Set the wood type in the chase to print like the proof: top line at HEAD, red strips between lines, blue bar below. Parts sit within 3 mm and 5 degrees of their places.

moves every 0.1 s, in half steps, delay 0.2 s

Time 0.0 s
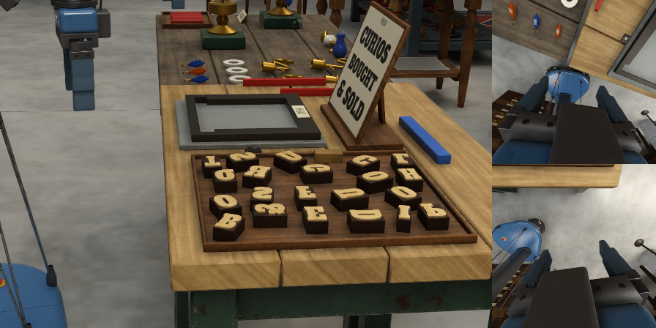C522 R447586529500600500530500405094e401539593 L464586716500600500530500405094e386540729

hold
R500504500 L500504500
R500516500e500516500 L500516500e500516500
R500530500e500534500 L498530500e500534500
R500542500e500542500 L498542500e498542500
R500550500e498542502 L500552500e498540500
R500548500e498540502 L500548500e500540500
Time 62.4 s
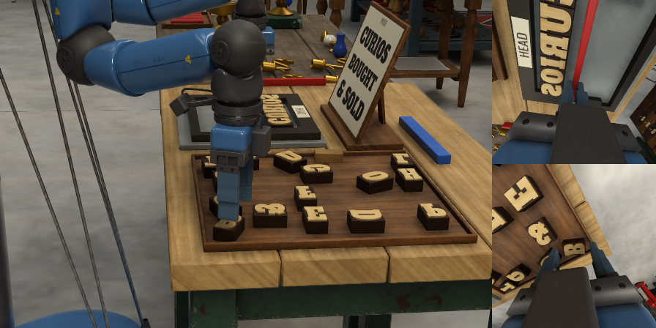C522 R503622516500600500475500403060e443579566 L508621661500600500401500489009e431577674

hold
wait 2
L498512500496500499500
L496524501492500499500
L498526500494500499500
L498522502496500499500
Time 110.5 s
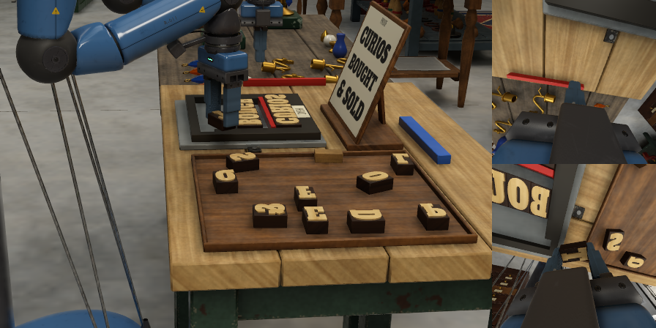C522 R496619608500600500561500421049e429579569 L514617712500600500401500488000e440574688

R514500621500442500500
R516498621502442500500
R518500621502442502500
R516502623502440502500
R515504617502444500500
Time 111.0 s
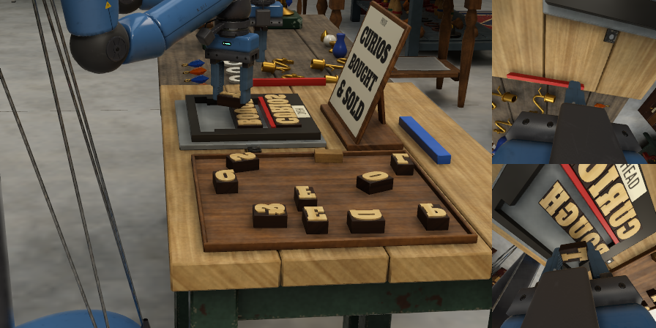C522 R500619641500600499594499465049e447578585 L514617712500600500401500488000e440574688

R513506591502458500500
R507508558502472500500
R505506528502484500500
R503504506
hold
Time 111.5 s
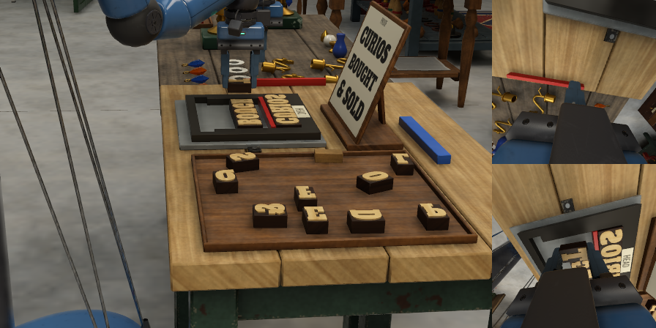C522 R503620669500600500600500509049e457572604 L514617713500600500401500488000e440574688

hold
hold
hold
R500512500
R500524498
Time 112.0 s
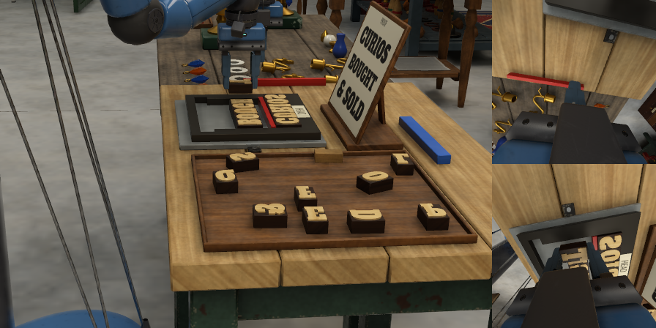C522 R503621669500600500599500512049e458571604 L514617712500600500401500488000e440574688

R501520492
R500508490
R501508494
R499516496
R500516498
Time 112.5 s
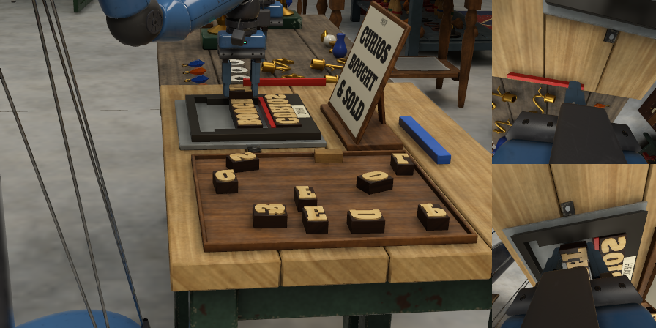C522 R504625668500600501599500512049e457572603 L514617712500600500401500488000e440574688

R500510498
hold
hold
R500500498500500500510
R500500498498500500505
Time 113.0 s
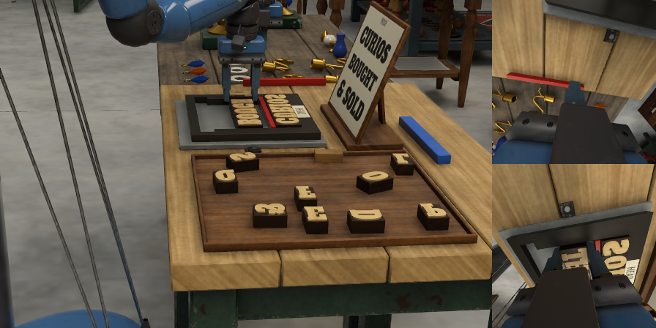C522 R504627668500600501599500512049e457572603 L514617712500600500401500488000e440574688

hold
R500500498500502500500
hold
hold
hold
hold
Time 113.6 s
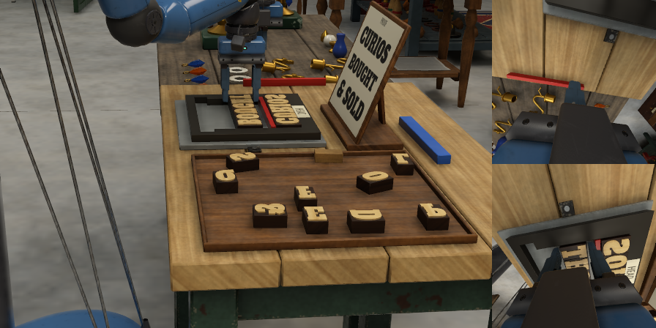C522 R504628668500600500599500511054e457572603 L514617712500600500401500488000e440574688

R500478500 L501504504500482500510
R499458496 L503506506500462500509
R502460473 L506508509500442500500
R505472442 L506512513500426500512
R507484408 L507512515500418500500
